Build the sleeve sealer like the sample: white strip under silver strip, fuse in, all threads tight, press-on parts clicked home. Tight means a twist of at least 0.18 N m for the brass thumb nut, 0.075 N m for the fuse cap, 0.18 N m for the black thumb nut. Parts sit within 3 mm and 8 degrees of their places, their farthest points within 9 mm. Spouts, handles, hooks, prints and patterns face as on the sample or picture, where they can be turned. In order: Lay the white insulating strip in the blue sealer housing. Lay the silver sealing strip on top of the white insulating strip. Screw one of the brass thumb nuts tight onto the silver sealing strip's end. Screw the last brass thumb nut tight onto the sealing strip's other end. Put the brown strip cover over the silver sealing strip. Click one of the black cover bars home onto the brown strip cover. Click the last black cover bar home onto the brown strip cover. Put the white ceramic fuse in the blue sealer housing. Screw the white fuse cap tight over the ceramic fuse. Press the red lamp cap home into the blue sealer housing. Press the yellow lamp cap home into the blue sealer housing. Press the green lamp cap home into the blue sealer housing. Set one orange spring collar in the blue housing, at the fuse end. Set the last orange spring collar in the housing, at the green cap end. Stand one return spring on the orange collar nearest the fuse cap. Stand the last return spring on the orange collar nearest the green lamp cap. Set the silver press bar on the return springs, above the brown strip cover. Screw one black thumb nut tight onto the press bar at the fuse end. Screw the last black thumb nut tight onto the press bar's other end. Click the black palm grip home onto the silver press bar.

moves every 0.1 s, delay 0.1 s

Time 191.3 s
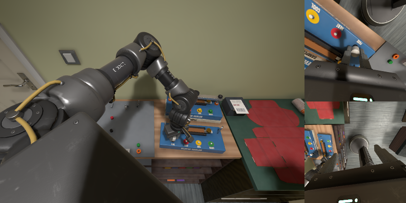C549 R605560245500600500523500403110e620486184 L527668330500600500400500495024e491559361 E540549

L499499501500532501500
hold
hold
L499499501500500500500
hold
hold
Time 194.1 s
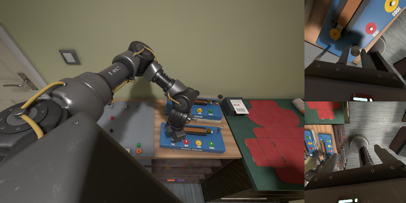C549 R605560245500600500523500403110e620486184 L527668331500600500560500420034e484570363 E540549

L500500500500440500500
L500500500501440500500e496508500
L500500500501440500500
L500500500500440500500e500500500
L500500500500440500500e501497500
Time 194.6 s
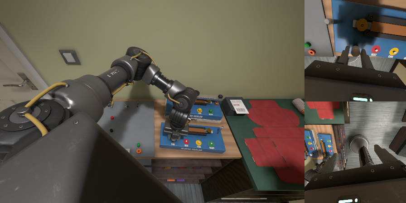C549 R605560245500600500523500403110e620486183 L527668330500600500600500501034e482574362 E540549

L500499500500440500500
L500500499500440500500e498504500
L500500500500440500500e502498500
L500500501500440500500
L500499500500440500500e498503500
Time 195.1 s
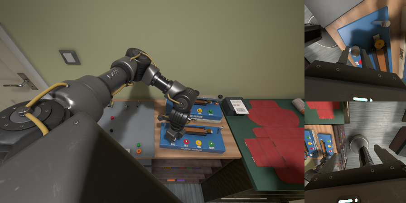C549 R605560245500600500523500403110e620486183 L527668331500600500540500592034e482574362 E540549

L500500499500440500500e501498500
L500500500500440500500e502497500
L500500500500449500500
L499500500500470500500
L499499501500489500500
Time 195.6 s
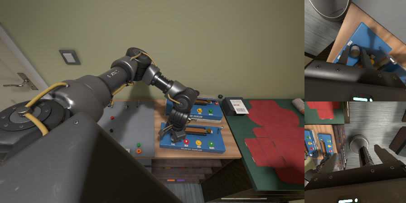C549 R605560245500600500523500403110e620486184 L527668331500600500457500590034e482574362 E540549

hold
L500500500
L500500500500500500488
hold
hold
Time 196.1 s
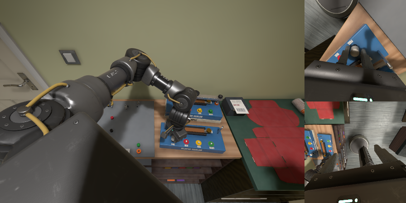C549 R605560245500600500523500403110e620486184 L527668331500600500453500588025e482574362 E540549

hold
hold
hold
L500500500500523500500
L500500500500547500500e504491501
L500500500500560500500
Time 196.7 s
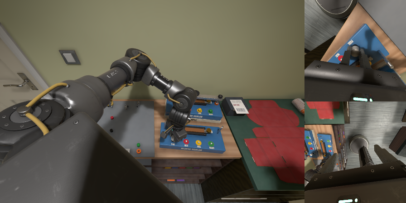C549 R605560245500600500523500403110e620486184 L527668331500600500471500596025e482573362 E540549

L500500500500560500500
L500500500500559500500e506489500
L500500500500560500500
L500500500500560500500
L500500500500560500500
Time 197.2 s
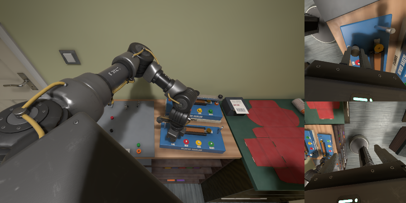C549 R605560245500600500523500403110e620486184 L527668331500600500575500566025e485568362 E540549

L500500500500561500500e507489499
L499500499500561500500
L499500499500560500500
L499500499500560500500e506490499
L499499499500560500500
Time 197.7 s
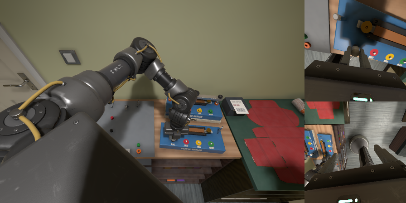C549 R605560245500600500523500403110e620486183 L527668331500600500595500467025e488563362 E540549

L499499499500560500500
L499499499500561500500
L499499500500561500500e502498499
L499499500500560500500
L498499500500560500500e497502501
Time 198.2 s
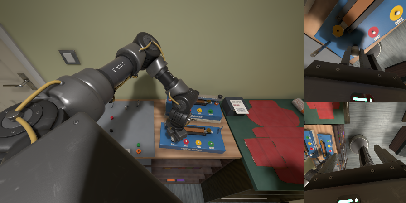C549 R605560245500600500523500403110e619486183 L527668331500600500529500404025e490560361 E540549

L498499500500560500500
L498499500500560500500e500499500
L498499500500560500500e499502500
L498499500500561500500
L498499501500561500500e499501500
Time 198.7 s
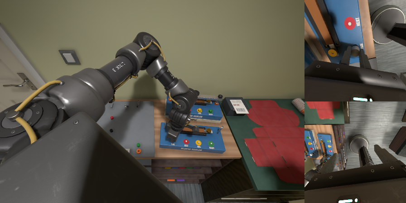C549 R605560245500600500523500403110e619486183 L527668330500600500432500427025e490560361 E540549

L499499501500560500500e500499500
L499499501500560500500
L499499501500556500500
L499499501501536500500
hold
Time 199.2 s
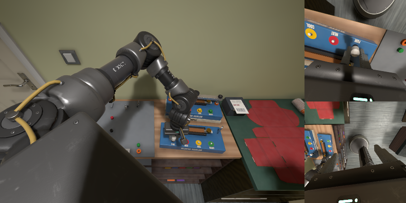C549 R605560245500600500523500403110e620486184 L527668331500600500401500517025e492559361 E540549

L500500500500499500497
hold
hold
hold
hold
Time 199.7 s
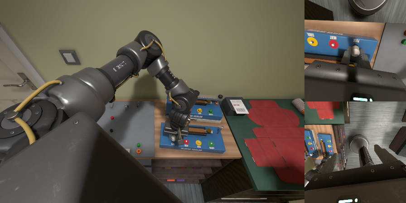C549 R605560245500600500523500403110e620486184 L527668331500600500402500520025e492559361 E540549

L499500500500508500500
L499500500500515500500
L499500500500519500500
L499500499500519500500
L499500499500514500500
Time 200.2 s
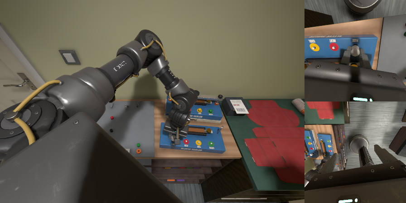C549 R605560245500600500523500403110e620486183 L527668331500600500409500542025e492558361 E540549

hold
hold
hold
L499500500500501500509
hold
hold
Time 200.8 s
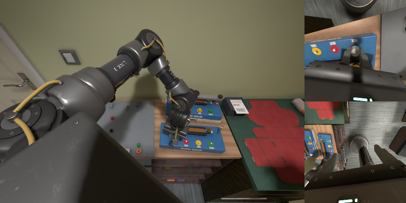C549 R605560245500600500523500403110e620486184 L527668331500600500411500545034e492558361 E540549

hold
L499491500500500500500
L498476501500498500500
L490467505500493500500
L477470511500487500500
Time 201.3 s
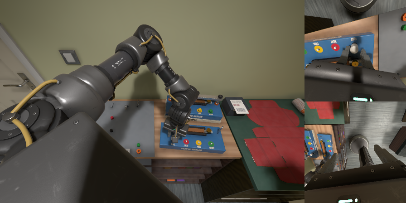C549 R605560245500600500523500403110e619486183 L525661331500600500409500541034e490552362 E540549

L468477514499482500500
L464481516499479500500e455491514
L464485517500479500500e452496513
L464489517500479500500
L465494517500480500500
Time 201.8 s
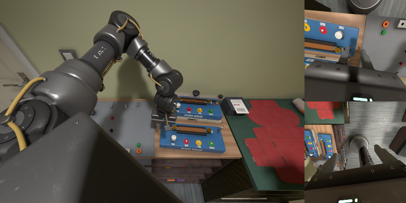C549 R605560245500600500523500403110e620486183 L509651339501600500400501509034e468546368 E540549

L465501516500479501500e453507506
L465505516500479501500e453515504
L464508516500479501500
L464510517500480500500
L464511516500480500500
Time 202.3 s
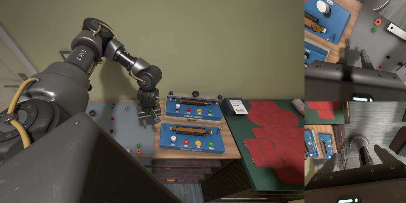C549 R605562245500600500523500403110e620487184 L491655348500600500404500472034e444553370 E540549

L465510516500480500500e455511494
L465509515500480500500e456512491
L465509516500480500500
L465509517501479500500
L465510517500479500500
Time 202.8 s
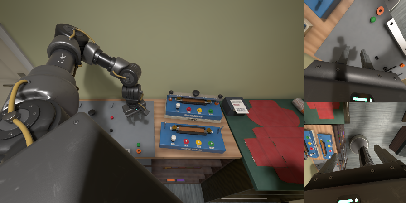C549 R605560245500600500523500403110e620486183 L471659357500600500422500437034e422556366 E540549

L465509516500480500500
L465509516500480500500
L465509516500479500500
L465510516500479500500
L465510515500480501500
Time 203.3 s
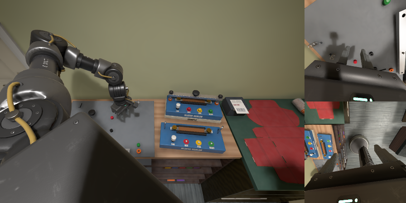C549 R605560245500600500523500403110e620486183 L455663364501600499446500416034e406557359 E540549

L465510516501480501500
L465509516500480500500
L465510516500480500500
L465511516500480500500
L472515513501483500500
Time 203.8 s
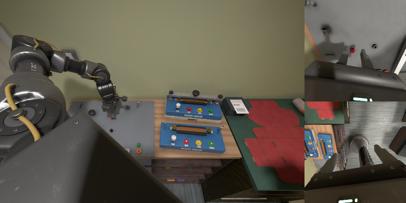C549 R605560245500600500523500403110e620486183 L437669372500600499479499402034e396559352 E540549

L482518508501489500500
L492516504500495500500
L498509501
hold
hold
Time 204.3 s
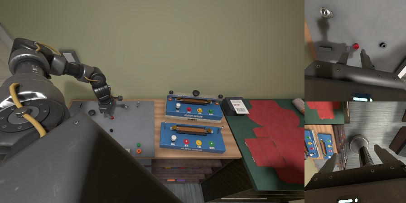C549 R605560245500600500523500403110e619486183 L432675374500600499489499401034e396560352 E540549

hold
hold
hold
L500506499
L500513498
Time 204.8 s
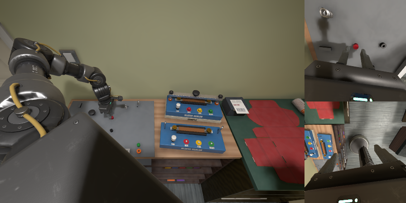C549 R605560245500600500523500403110e620486183 L433675374500600500489500401034e396561352 E540549

L500519498
L500519500
L500514501
L500507500
hold
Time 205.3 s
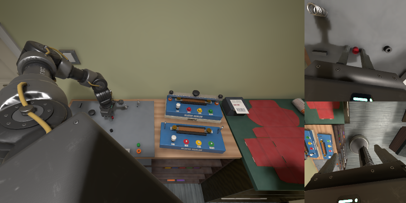C549 R605560245500600500523500403110e620486183 L432683374500600499489499401034e400564354 E540549

hold
L500499500501499500479
hold
L500500500500500500500
hold
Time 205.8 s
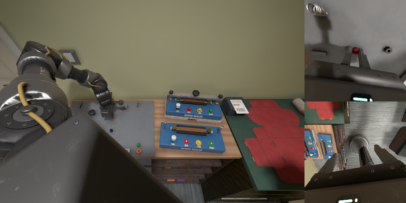C549 R605560245500600500523500403110e620486183 L432683374500600500490500401019e400564354 E540549

hold
hold
L504486498500500500493
L510473496500500500504
L525469490500501500500
L540475483
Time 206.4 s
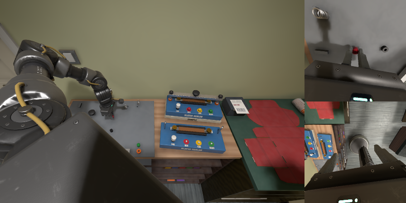C549 R605560245500600500523500403110e620486183 L435676373500600500489500401018e398561353 E540549

L550479480500502500500
L553481480500503500500
L553482479e537497520
L552482479499502500500
L551482479499502500500
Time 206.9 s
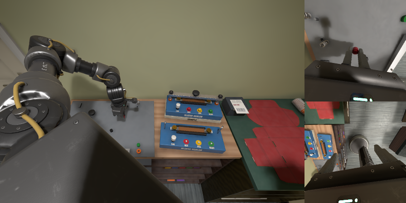C549 R605560245500600500523500403110e620486183 L462665362500600500485500401018e412560361 E540549

L552482478499502500500
L552481479500502500500
L551482479500502501500
L552482479500502500500
L552483479500502500500e560491508
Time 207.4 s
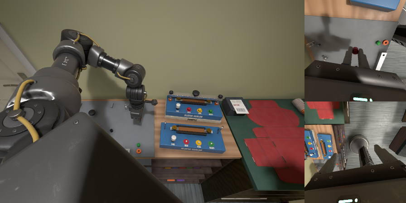C549 R605560245500600500523500403110e620486183 L486657352500600500482500402018e438559369 E540549

L552483479500502500500
L552485479500503500500
L552490479
L554497478499502500500
L553506478500502500500
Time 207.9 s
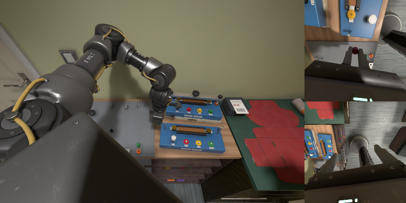C549 R605560245500600500523500403110e620486184 L512650342500600500479500402018e468556369 E540549

L552515479500502500500
L549522480500502499500e552515482
L547525481500502499500
L541526483500502499500
L534526486
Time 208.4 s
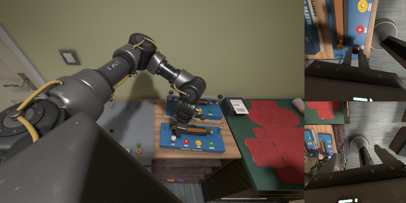C549 R605560245500600500523500403110e620486184 L539661331500600500475499403018e493564359 E540549

L520526492
L508523497
L501515500
hold
L499500501
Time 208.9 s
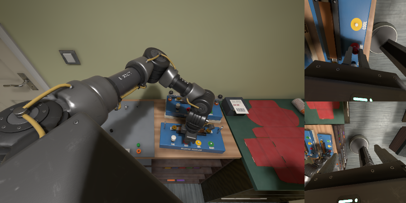C549 R605560245500600500523500403110e620486183 L545670328500600500475500403018e499571355 E540549

hold
hold
L500501500
L501503500
L501505500
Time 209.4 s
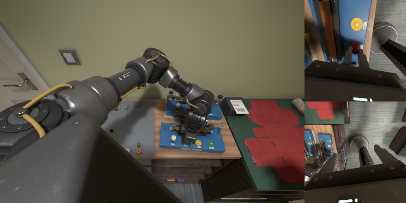C549 R605560245500600500523500403110e620486184 L545670329500600500475500403018e499571355 E540549

L500505500
L500505500
L500505500
L500505500
L500505500
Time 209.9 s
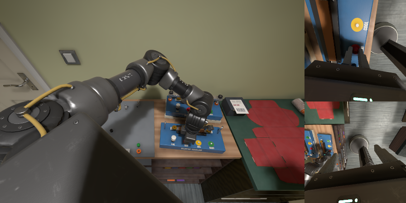C549 R605560245500600500523500403110e620486184 L545673329500600500475500403018e499573355 E540549

L500504500
L500500500
hold
hold
hold
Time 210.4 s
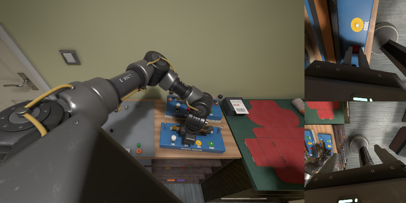C549 R605560245500600500523500403110e620486184 L545673329500600500475500403018e499573355 E540549

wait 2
L500502500
L500504500
L500506500
L500508500
L499510500
L499511500
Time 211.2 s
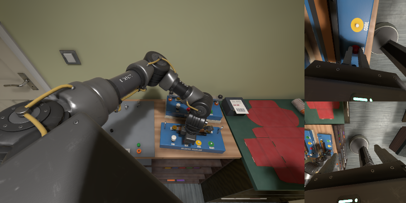C548 R605560245500600500523500403110e620487184 L546673329500600500475500403018e500574355 E540549

L499512500
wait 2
L499506500
L499501500500500501510
L499499500500500501507
hold
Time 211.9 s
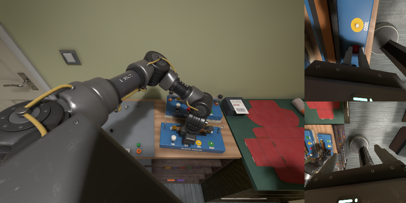C549 R605560245500600500523500403110e619486183 L545673329500600500475500403025e499573354 E540549

hold
L500498499
L500491499
L501484500
L500487501
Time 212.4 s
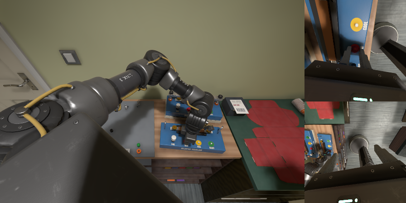C549 R605560245500600500523500403110e620486184 L545670329500600500475500403025e499571355 E540549

hold
hold
L500500500500500500475
hold
hold
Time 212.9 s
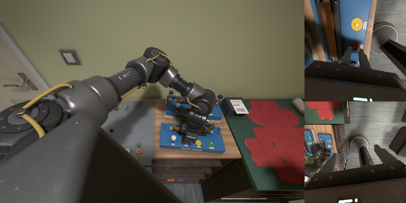C549 R605560245500600500523500403110e620486184 L545669329500600500475500403001e499570355 E540549

hold
hold
L500502500
L500504500
L500505500
L500505499
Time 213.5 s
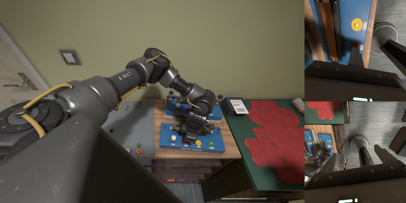C549 R605560245500600500523500403110e620486184 L545670329500600500475500403000e499571355 E540549

L499506499
L499507499
L499510500
L499512500
L499514500
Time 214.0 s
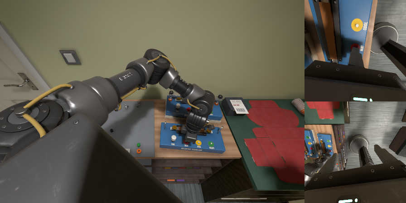C548 R605560245500600500523500403110e620487184 L546670330500600501475501403000e500572355 E540549

L499516500
L499516500
hold
hold
hold
L495495500499498500500
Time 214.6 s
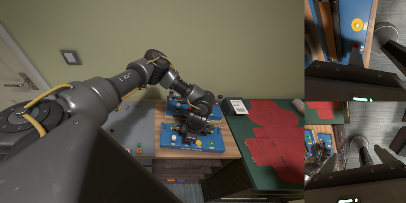C548 R605560245500600500523500403110e621487185 L546671330500600501475501403000e500572356 E540549

L489476501500494500500
L479468504500488500500
L468475505500483500536
L461485505500481500500
L461490506500480500500e467493515
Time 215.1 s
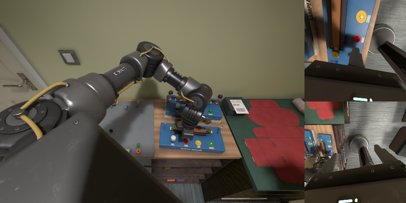C549 R605560245500600500523500403110e619486184 L535661330500600501492501400000e488566361 E540549

L462494507500480500500e471486513
L463497507500480501500e473487511
L463498506500480501500e470493510
L462499505499480500500e465498509
L461500505500480500500e463502508
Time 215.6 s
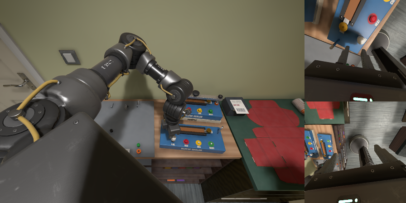C549 R605560245500600500523500403110e619486183 L516658333500600501527501404036e472562367 E540549

L461502505500480500500e464502506
L463503506500480500500
L463504506500480500500
L463503505500481501500
L463503505500481501500
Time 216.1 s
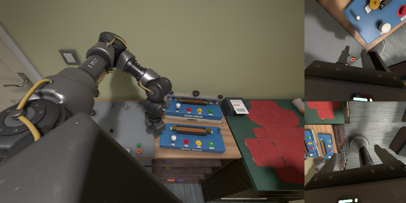C549 R605560245500600500523500403110e620486183 L497659336500600501559501419036e453563369 E540549

L462503506500480500500
L462503506500480500500
L461503506500480500500
L462503506500480500500
L463503506500480500500
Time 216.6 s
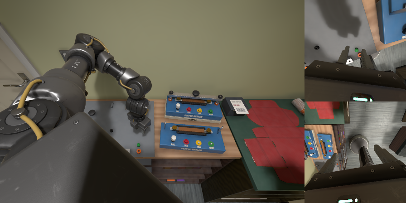C549 R605560245500600500523500403110e620486183 L477661340500600501585501447036e431564367 E540549

L464503505500480500500
L463503505500480500500
L462503506500480500500
L462503506500480500500
L464503505500482500500
